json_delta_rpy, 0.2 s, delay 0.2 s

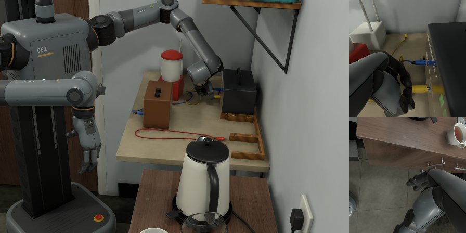R 503 -170 105, -55 -18 -82, 83 4 -56, 96, tips 17 -13 122, 29 106 124, 6 107 124, -18 107 121. L 418 537 40, 24 44 -86, 90 -44 3, 0, tips 17 -35 108, 24 -52 110, 6 -44 75, -13 -40 67. Base. Camera 1423 -713 798, -61 63 -48, 70 72 5

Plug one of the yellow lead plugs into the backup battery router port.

{"left": {"position": {"x": 3.4, "y": 2.8, "z": 0.4}, "middle": {"middle_x": 0.0, "middle_y": 0.0, "middle_z": -1.1}, "ring": {"ring_x": 0.0, "ring_y": 0.0, "ring_z": -1.0}}}
